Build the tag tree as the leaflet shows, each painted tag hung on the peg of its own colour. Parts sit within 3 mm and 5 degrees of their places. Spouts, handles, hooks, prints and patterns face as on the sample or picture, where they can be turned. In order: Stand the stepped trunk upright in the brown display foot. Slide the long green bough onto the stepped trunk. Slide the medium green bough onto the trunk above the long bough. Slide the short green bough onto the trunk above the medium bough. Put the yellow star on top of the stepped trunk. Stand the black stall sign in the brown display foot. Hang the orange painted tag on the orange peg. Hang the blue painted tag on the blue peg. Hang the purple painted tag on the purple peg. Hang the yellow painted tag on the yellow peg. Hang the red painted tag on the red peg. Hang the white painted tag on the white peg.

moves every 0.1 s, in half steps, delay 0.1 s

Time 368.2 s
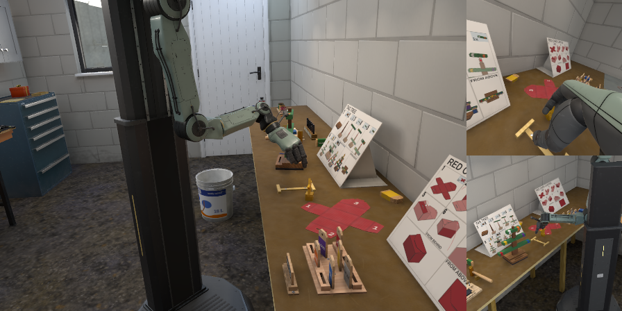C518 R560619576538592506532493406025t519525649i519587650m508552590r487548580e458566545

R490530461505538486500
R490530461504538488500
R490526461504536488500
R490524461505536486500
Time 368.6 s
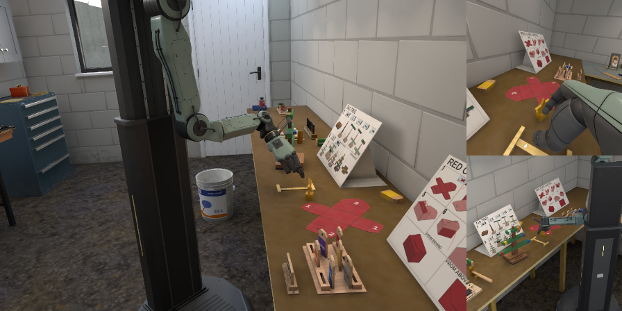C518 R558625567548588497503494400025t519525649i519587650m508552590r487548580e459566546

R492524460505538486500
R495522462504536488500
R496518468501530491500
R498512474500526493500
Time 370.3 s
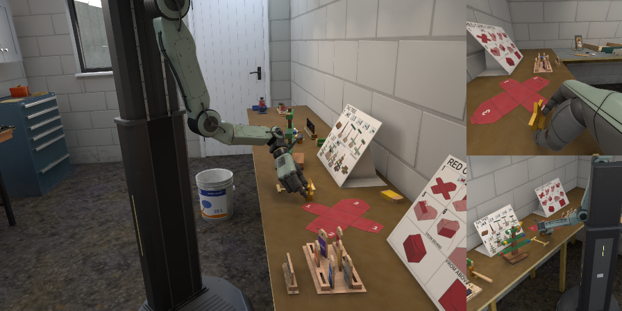C518 R562639552555581480465500406022t519527649i520585650m508552589r487548580e469564551

R510514497
R504506498
hold
hold
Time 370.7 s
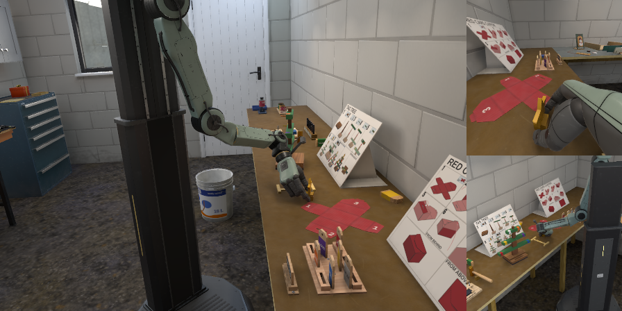C518 R564642551555581480465500406022t519527649i520585650m508552589r487548580e472563552

Rt500501500i500497500
Rt500505500i501494500
Ri501493500
Rt500505500i501493500
Rt500504500i500494500
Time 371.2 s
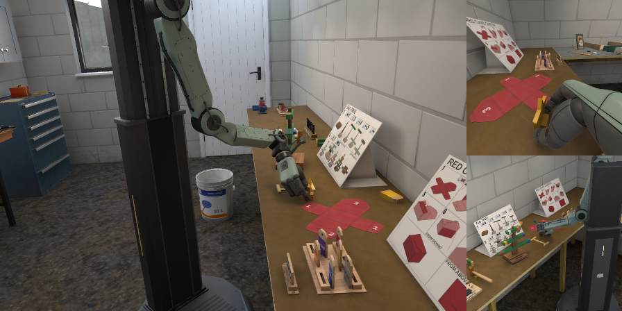C518 R564642551555581480465500406016t519531649i521580650m508552589r487548580e472563552

Rt500502499i500496499
Rt501506498i501493497m500500498r500500498
Rt501510497i502490496m500500496r500500496
R500498500i501491498
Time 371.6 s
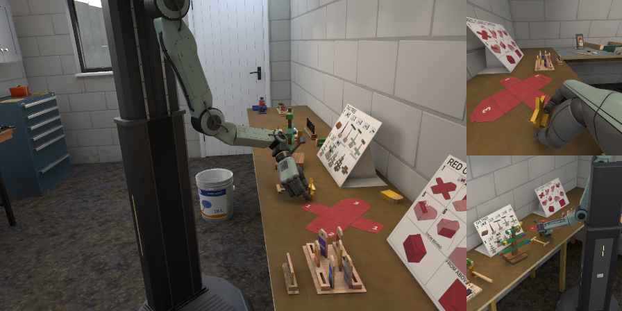C518 R564642551555581480465500406013t520532648i521576650m508552588r487548579e472563552

R500492500t500507499i500494499m500500496r500500496
R500484500m500500496r500500497
R500472500i501493498r500500497
R498464499m500500496r500501497
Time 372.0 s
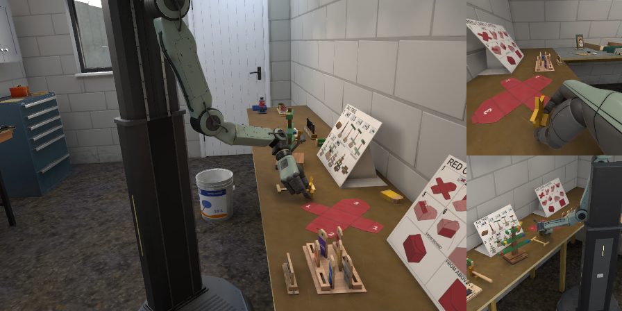C518 R564639551555581480465500406013t519533648i521577650m508552583r487548574e472564552

R498468499
R500478500t501508498i501493498m500500496r500501497
R500488500m500500496r500501497
Rr500501497
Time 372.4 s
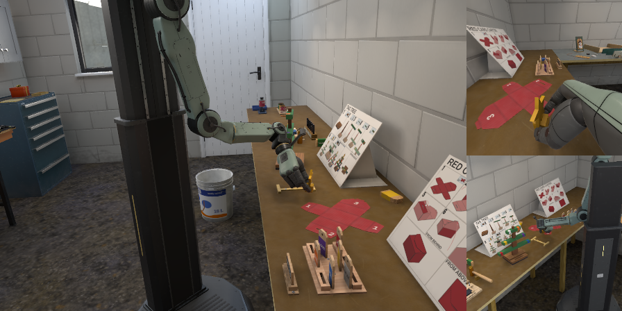C518 R563633551555581480465500406012t519533648i521577650m508552579r487550570e469564550

Rt501507499m500501498r500501498
Rm500502499r500502498
R502498501
R505490503501500498500
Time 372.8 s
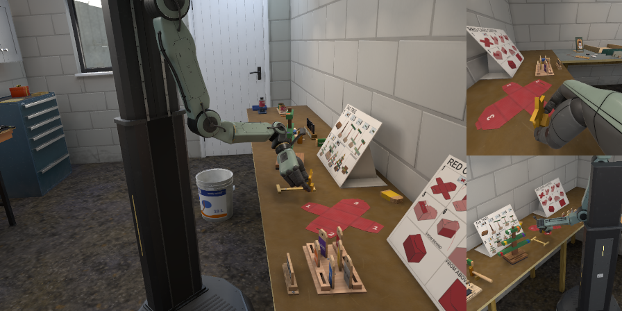C518 R563633551555581480465500406013t520533648i521577650m508554576r487552567e469564550

R508480506502500497500
R516462509505500493500
R524442514506500487500
R534426524508500481500
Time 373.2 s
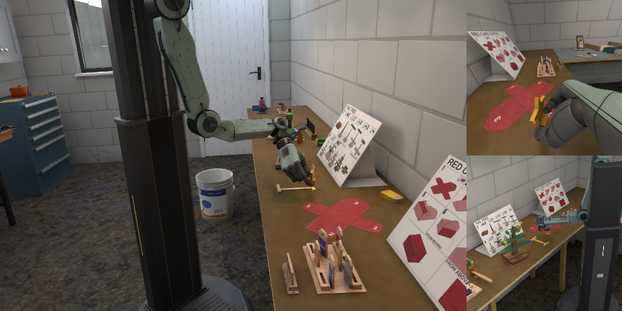C518 R566626553558580482465504406013t520533648i521577650m508554576r487552567e469564550

R543420530512498476500t501509498i501491498
R547416533514498473500t501507498i501493498
R545416534514498473500t500509498i501492498
R538424529511498481500t501511497i502489497
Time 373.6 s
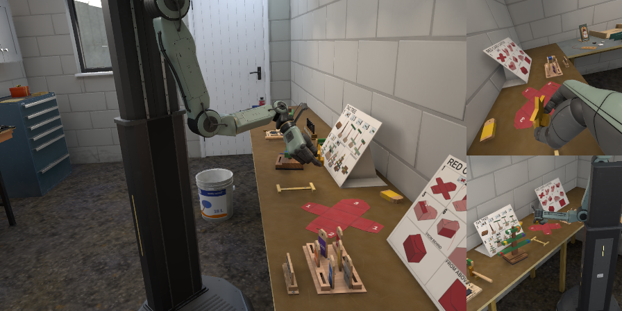C518 R576608560571569490468519407013t520533648i521577650m508554576r487552567e469564551

R529436521508498486500t501513497i502487497
R520454514504500491500t501507499i501493499m500500499
R511474508t501507498i501492498
R505488503501500498500t501506498i501493498
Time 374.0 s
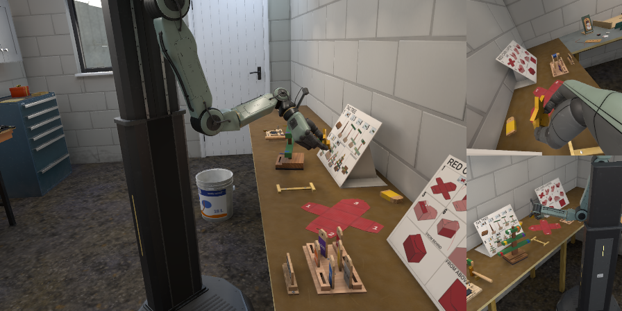C518 R582596564577563494471526408013t519534648i521577650m508554576r487552567e472564553

hold
hold
Rm500500501
hold
B495500500
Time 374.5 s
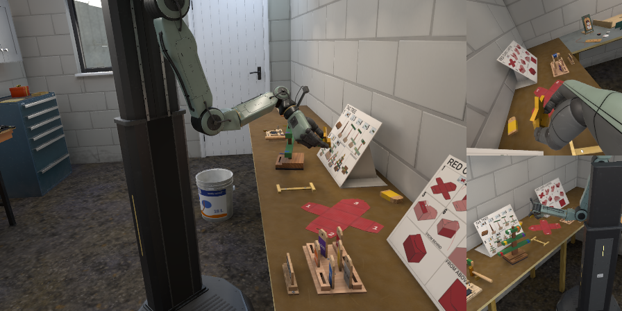C518 R582595565578563494471527408013t520533648i521576650m508554575r487552567e472563553

B485500500
B474500500
B464500500
B456500500
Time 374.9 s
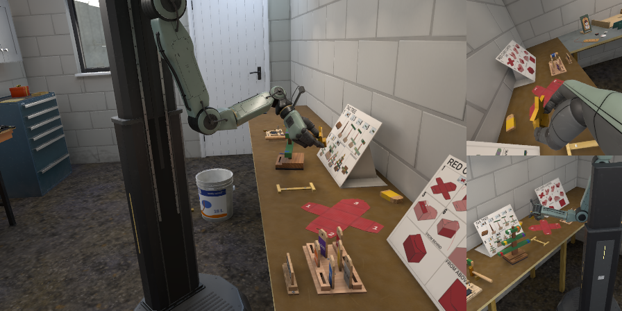C518 R578595570577563494471527408013t520533648i521576650m508554576r487552567e468563557

B450500500
B446500500
B443500500
B442500500
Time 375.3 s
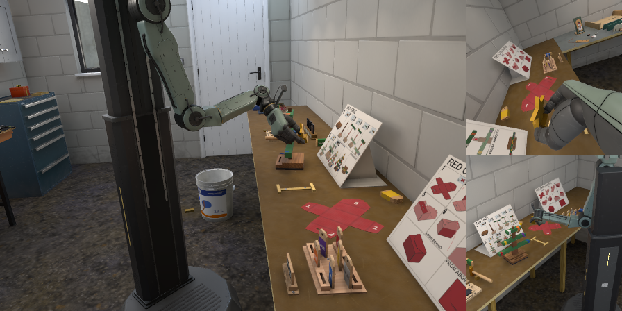C518 R562595587578563494471527408013t520533648i521576650m508554576r487552567e454563573

B443500500
B446500500
B452500500
B459500500
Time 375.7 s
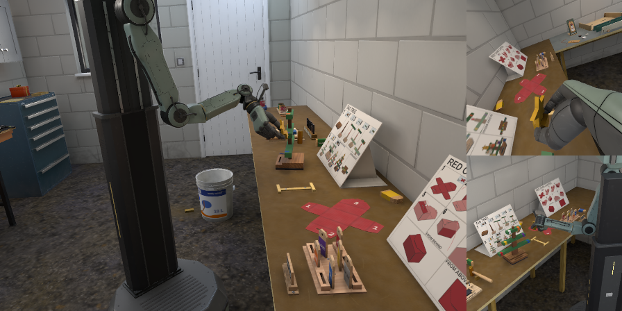C518 R545595606578563494471527408013t520533648i521576650m508554576r487552567e437563591

B468500500
B478500500
B488500500
hold
